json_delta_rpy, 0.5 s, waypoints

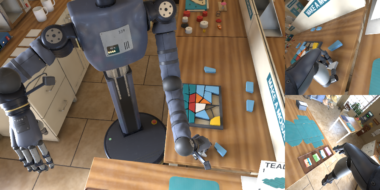R 481 -337 405, 0 0 -100, 100 0 0, 96, tips 15 -12 123, 21 106 124, 4 106 125, -13 107 122, -28 104 102. L 535 200 3, -1 3 -100, 29 -96 -3, 9, tips 18 -29 107, 18 -62 108, 7 -44 71, -10 -40 62, -21 -40 56. Base. Camera 882 -132 978, -62 17 -76, 36 93 -9

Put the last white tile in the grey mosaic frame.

{"right": {"position": {"x": -0.1, "y": 0.2, "z": 0.1}}, "left": {"position": {"x": -35.5, "y": 29.7, "z": 28.1}, "rotation": {"roll": -1.7, "pitch": 0.7, "yaw": -16.4}, "grip": 0.00, "thumb": {"thumb_x": -0.4, "thumb_y": -2.9, "thumb_z": -2.0}, "index": {"index_x": 1.1, "index_y": 5.9, "index_z": -2.8}, "middle": {"middle_x": 0.0, "middle_y": 0.0, "middle_z": -5.5}, "ring": {"ring_x": 0.1, "ring_y": -0.5, "ring_z": -5.2}, "little": {"little_x": 0.1, "little_y": -0.9, "little_z": -3.9}}, "base": {"forward": 0.1, "left": 0.1, "turn_left": 0.0}}
